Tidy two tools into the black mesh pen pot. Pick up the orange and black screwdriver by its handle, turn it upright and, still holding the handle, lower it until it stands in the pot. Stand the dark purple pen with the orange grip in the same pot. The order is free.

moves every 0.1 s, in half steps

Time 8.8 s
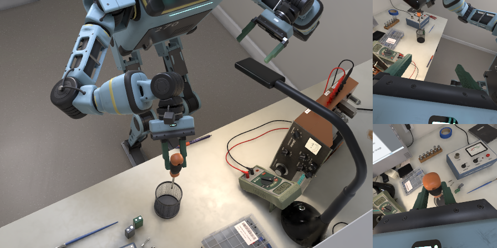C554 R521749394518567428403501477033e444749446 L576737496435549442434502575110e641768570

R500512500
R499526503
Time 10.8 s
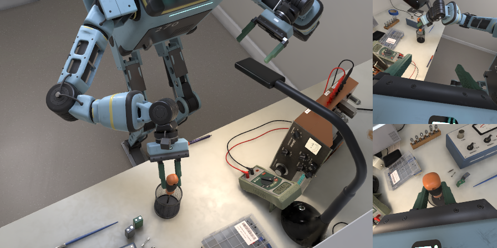C554 R520778396517569430403500476033e438761452 L576737496435549442434502575110e641768570

R500508500
R500500500
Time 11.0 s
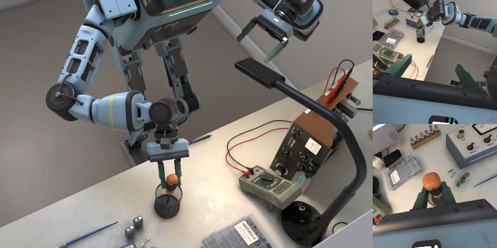C554 R520778396518569430403500476033e438761452 L576737497435549442434502575110e641768570

hold
R500500500
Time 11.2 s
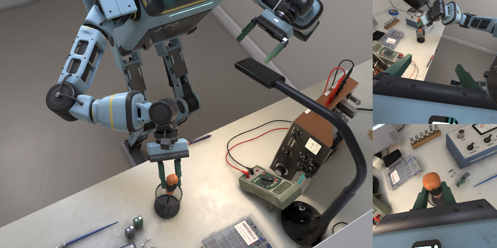C554 R520778396517569430403500476033e438761452 L576737496435549442434502575110e641768570

hold
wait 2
R502504484514500503500
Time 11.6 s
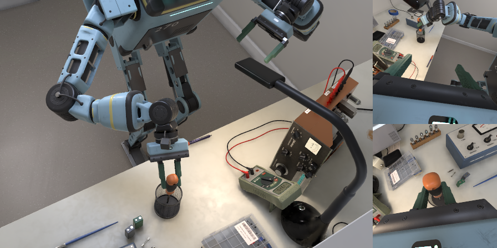C554 R520778396517569430403500476033e438761452 L576737496435549442434502575110e641768570

R507506469526500507500
R509510462531500507500
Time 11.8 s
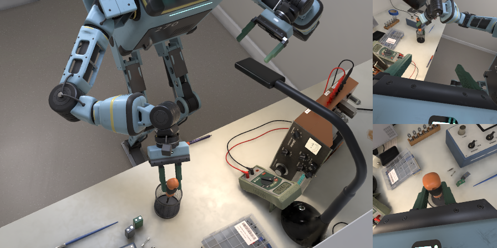C554 R521779392515576437403500476033e442759450 L576737497435549442434502575110e641768570

R508510467526500505525
R505506479516500502500
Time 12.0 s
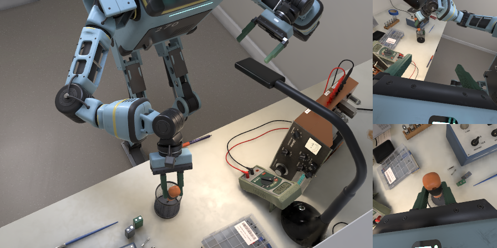C554 R522780388513583446403500476040e446758448 L576737496435549442434502575110e641768570

hold
hold
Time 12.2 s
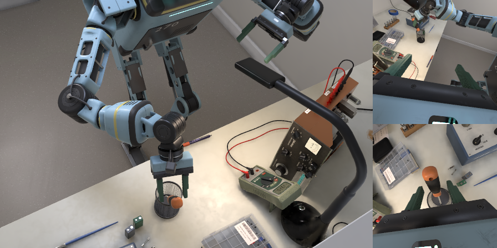C554 R522780387513584448403500476058e448757448 L576737496435549442434502575110e641768570

hold
hold
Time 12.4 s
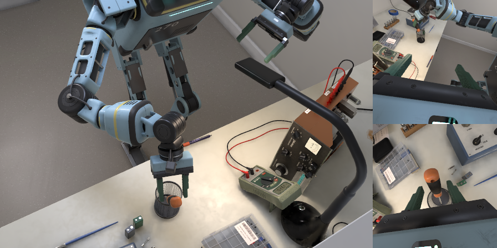C554 R522780388513584448403500476058e448757448 L576737496435549442434502575110e641768570

R497484510
R495464521
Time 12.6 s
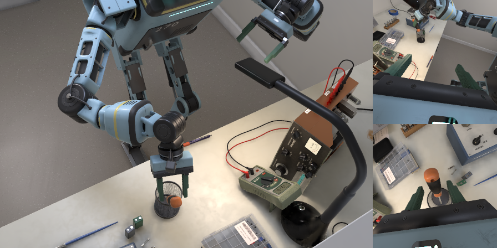C554 R522779388513584448403500476058e447757448 L576737496435549442434502575110e641768570

R496448538503504497500
R497448553507510491496
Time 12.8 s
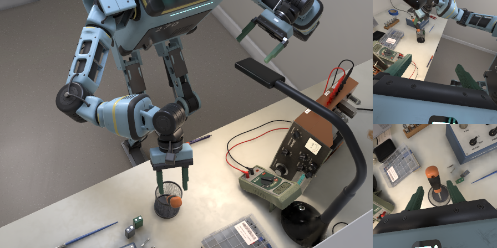C554 R521773392513584448403501477058e446755448 L576737496435549442434502575110e641768570

R503474568516518481500
R510510580528526472497
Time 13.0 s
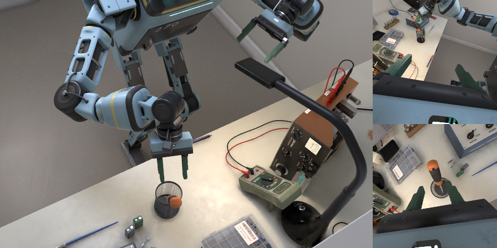C554 R521770399516586451402509483054e445755448 L576737497435549442434502575110e641768570

R514532585533534470500e495542515
R514540587538536470500e495546519
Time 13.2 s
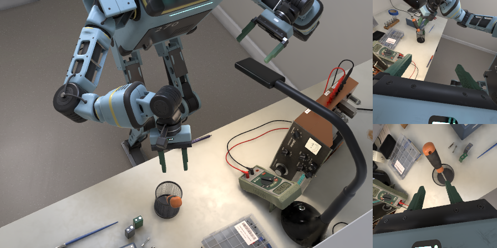C554 R522773408520589460402521497051e444759449 L576737496435549442434502575110e641768570

R516542590540538471500e483532517
R515542589541538473495e479526517
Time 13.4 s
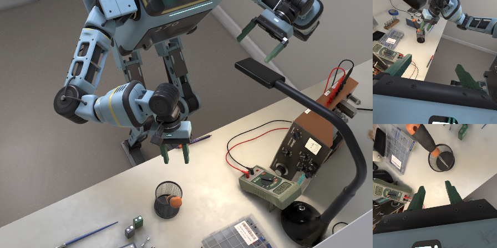C554 R524777418525592470406531514051e443763451 L576737496435549442434502575110e641768570

R513542589542540475500
R514542591543540479497
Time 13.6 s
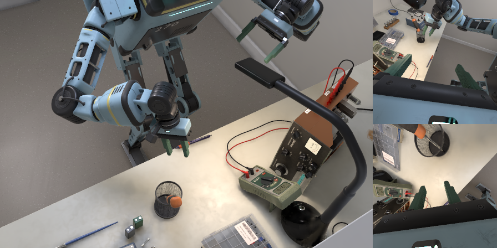C554 R525782428530593480412535533046e441766453 L576737496435549442434502575110e641768570

R516540590545538483500
R515540589545538484500
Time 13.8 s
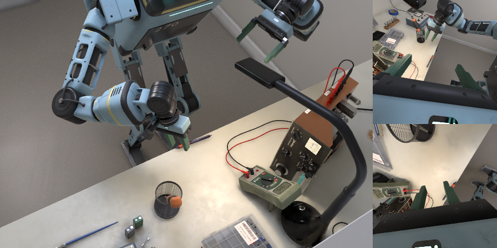C554 R526786437535593491421534550043e440771456 L576737496435549442434502575110e641768570

R513542583546538486500
R513546572546538491500
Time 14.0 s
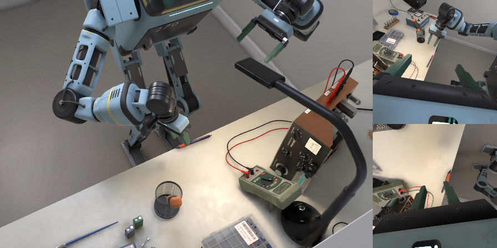C554 R528791447539592502431528567043e439776460 L576737496435549442434502575110e641768570

R512554553546536493500
R510560532545534495500
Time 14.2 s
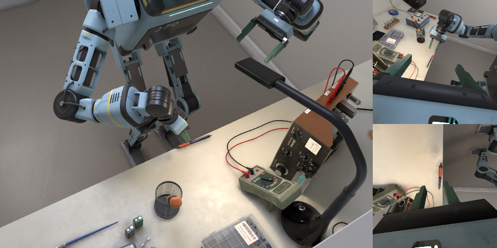C554 R529796453542590513441516579043e438781464 L576737496435549442434502575110e641768570

R508550514535528497500e499536530
R505534509525518499500
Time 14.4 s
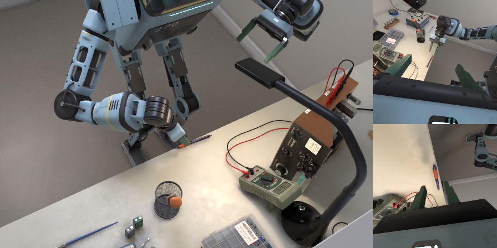C554 R530802455545587521451505587043e438785467 L576737496435549442434502575110e641768570

R501518504513508499500
hold
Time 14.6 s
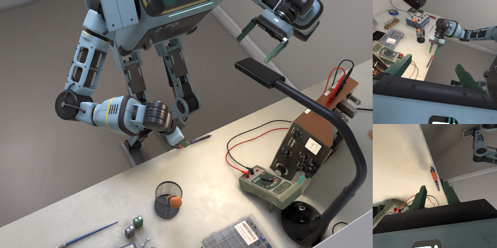C554 R530804455546586524454500589043e438787468 L576737496435549442434502575110e641768570

hold
hold
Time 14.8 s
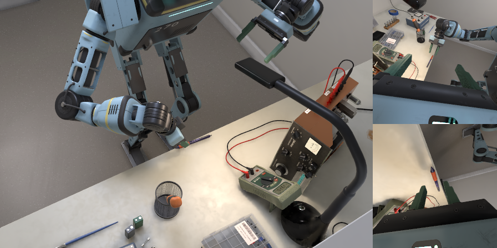C554 R530804455546586524454500589043e438787468 L576737496435549442434502575110e641768570

R503512501
R503528501
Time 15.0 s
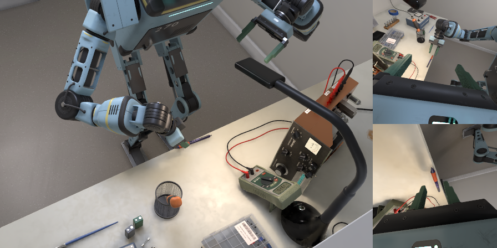C554 R530806455546586524454500589043e438787469 L576737496435549442434502575110e641768570

R501542502
R499546503
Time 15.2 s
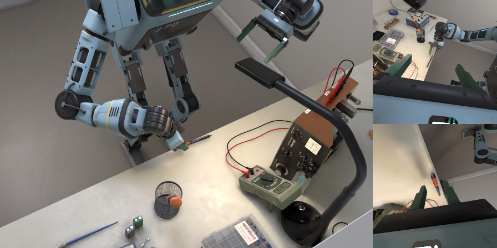C554 R530811456546586524454500589043e438788470 L576737496435549442434502575110e641768570

R501536502
R500522500
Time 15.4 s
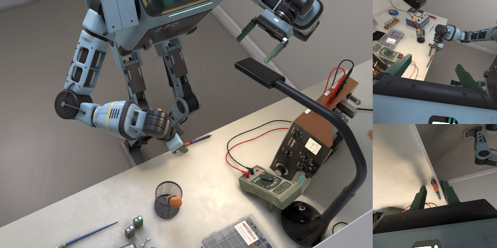C554 R531814456546586524454500589043e437789471 L576737496435549442434502575110e641768570

hold
hold
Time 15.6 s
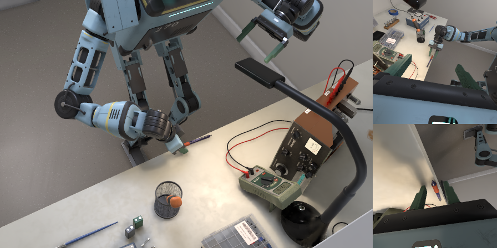C554 R530815456546586524454500589043e437789472 L576737496435549442434502575110e641768570

R500500500
hold
R500500500500500500460
R500500500500500500460
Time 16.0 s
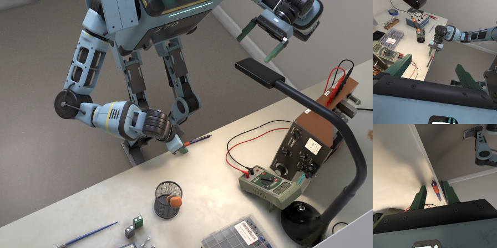C554 R530815456546586524454500589037e437789472 L576737496435549442434502575110e641768570

R500500500500500500463
hold
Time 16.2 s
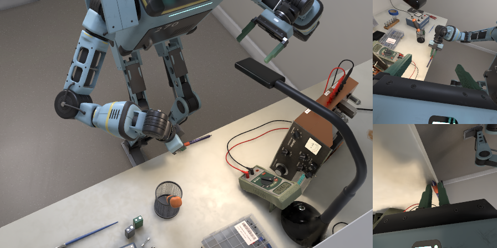C554 R530815456546586524454500589012e437789472 L576737496435549442434502575110e641768570

hold
hold
R500498500
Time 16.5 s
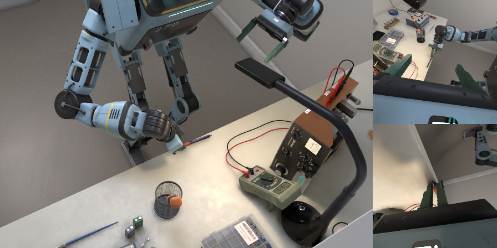C554 R530815456546586524454500589011e437789472 L576737496435549442434502575110e641768570

R500488500
R499476498
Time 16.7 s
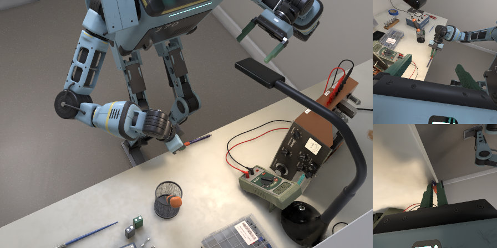C554 R531814456546586524454500589011e437789471 L576737496435549442434502575110e641768570

R500462494493496498500
R498450488487490494500
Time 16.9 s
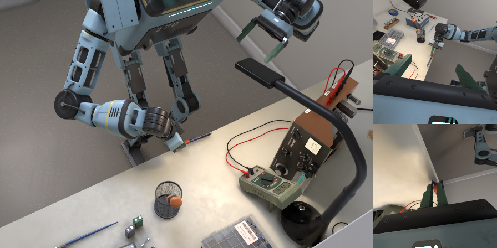C554 R530810455546586523453502588011e437788470 L576737496435549442434502575110e641768570

R496440478477482492500
R492438469468474489500
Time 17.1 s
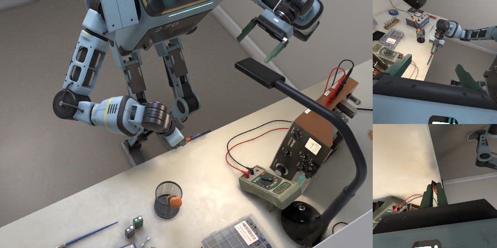C554 R530804453547586519448510585011e436785468 L576737496435549442434502575110e641768570

R489440461461468487500
R489442455454466488500e483472485
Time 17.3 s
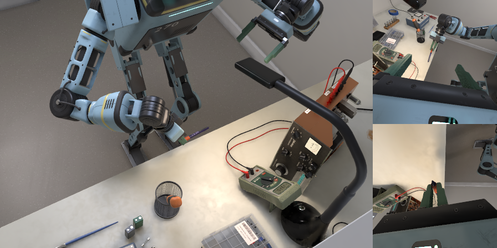C554 R529797449550586512439525575011e434782465 L576737496435549442434502575110e641768570

R489444455453466490500e486474486
R489442455451464491500
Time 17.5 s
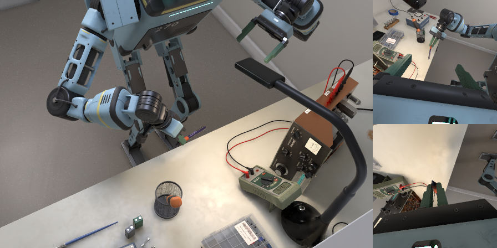C554 R528791444552585503432540561011e433779464 L576737496435549442434502575110e641768570

R489442455450464494500
R489442455450466498500
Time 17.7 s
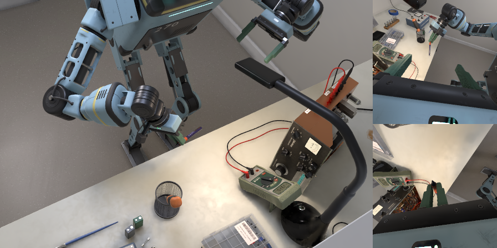C554 R526785439555583495426551543011e431775462 L576737496435549442434502575110e641768570

R486442454451466500500
R487444456449468503500
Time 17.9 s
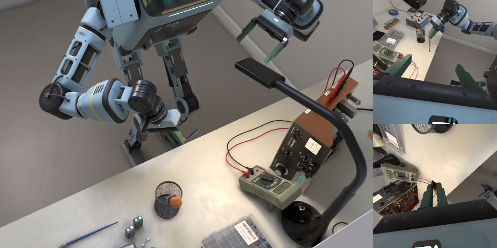C554 R525779434556582486422558522011e429771461 L576737496435549442434502575110e641768570

R486444454449468503500
R486444454448468505500
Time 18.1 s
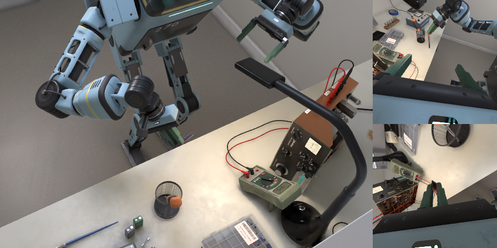C554 R524772429558578478420560501011e427768459 L576737496435549442434502575110e641768570

R485450450448470510500
R483458446449470511500
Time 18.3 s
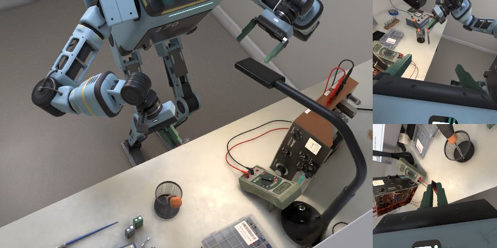C554 R522767424558575469419555481011e425764459 L576737496435549442434502575110e641768570

R480466439448472514500
R479472435448474516500
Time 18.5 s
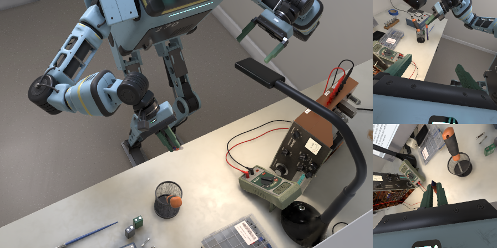C554 R520763418559571461420546462011e423762459 L576737496435549442434502575110e641768570

R478476433447474518500
R478480433450476520500
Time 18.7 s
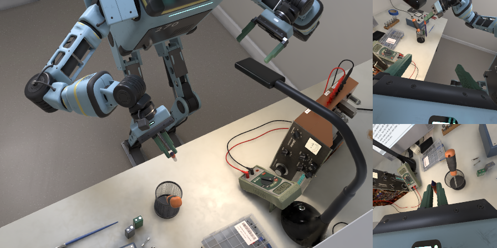C554 R518761410559566454422532447011e421759459 L576737496435549442434502575110e641768570

R480482439454478520500
R482484449460482518500
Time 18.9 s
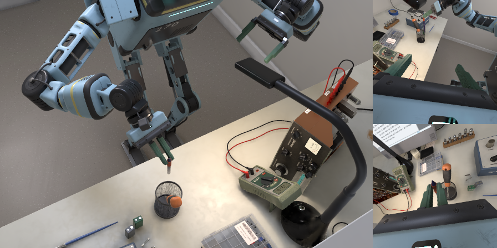C554 R516759403558562447425516436011e419758459 L576737496435549442434502575110e641768570

R486488465471488513500
R491492478481494507500
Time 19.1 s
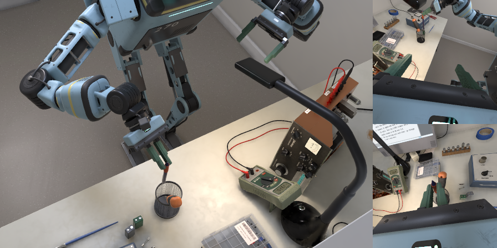C554 R515757399558558443428504431011e418757459 L576737496435549442434502575110e641768570

R496496489491498504500
R499500496
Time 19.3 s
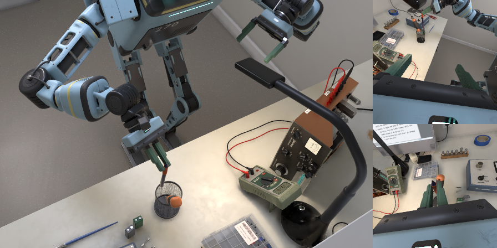C554 R514757398558557441429500430011e418756460 L576737496435549442434502575110e641768570

hold
hold
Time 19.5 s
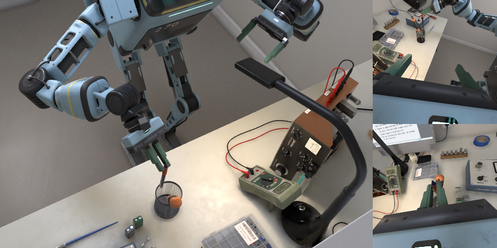C554 R514757398557557441428500430011e418756460 L576737496435549442434502575110e641768570

R500512500
R500526500
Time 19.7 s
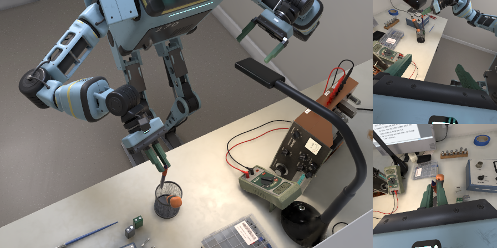C554 R514758398557557441428500430011e418757460 L576737496435549442434502575110e641768570

R500546500
R500562500
